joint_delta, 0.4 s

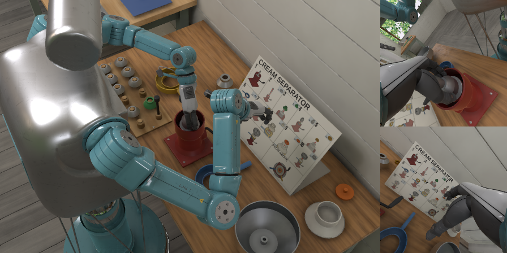R joints 45 36 -32 125 32 -103 45, 480 -207 290, 0 0 -100, 100 0 0, 96, tips 15 -12 123, 21 106 124, 4 106 125. L joints 60 26 -73 97 84 -65 -45, 387 6 158, 0 -1 -100, 27 96 0, 54, tips 15 -11 125, 21 -79 125, 4 -81 125. Torso joints 342. Base. Camera -68 -804 1333, 30 53 -80, 86 -51 -1

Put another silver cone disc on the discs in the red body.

L546515532555533450549510t500504500i500493500m500495500
